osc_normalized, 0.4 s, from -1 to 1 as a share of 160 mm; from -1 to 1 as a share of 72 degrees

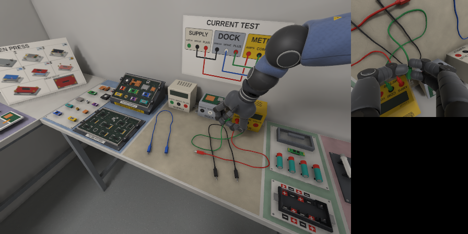R 655 82 80, 21 26 -94, 31 90 32, 1, tips 0 -14 158, 15 7 161, -15 13 161. Camera 130 36 529, 67 36 -65, 47 -88 0

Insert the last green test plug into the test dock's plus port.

[0.108, 0.234, -0.181, 0.063, 0.053, 0.231, 1.00, 0.000, 0.012, -0.006, 0.000, -0.008, -0.006, 0.000, -0.008, -0.006]
